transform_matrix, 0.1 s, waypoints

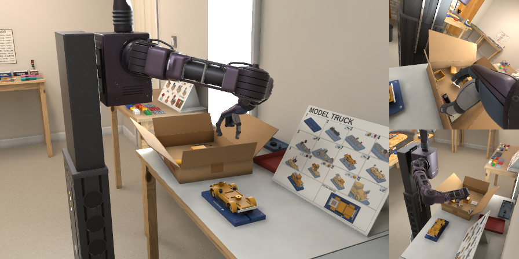R 373 -112 174, -12 -8 -99, -54 84 0, 56, tips 13 5 105, 20 73 105, 5 73 105, -8 34 55, -18 33 50. Base. Camera -273 -1261 575, 39 88 -28, 91 -41 -1
matrix: -0.836 -0.536 -0.119 0.373 -0.531 0.844 -0.075 -0.112 0.141 0.000 -0.990 0.174; gripper: 0.056; thumb: 0.013 0.005 0.105; index: 0.020 0.073 0.105; middle: 0.005 0.073 0.105; ring: -0.008 0.034 0.055; little: -0.018 0.033 0.050
base: 0.000 0.000 0.000

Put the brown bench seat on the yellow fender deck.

matrix: -0.602 -0.793 -0.090 0.376 -0.782 0.608 -0.137 -0.097 0.163 -0.012 -0.987 0.160; little: -0.018 0.033 0.049
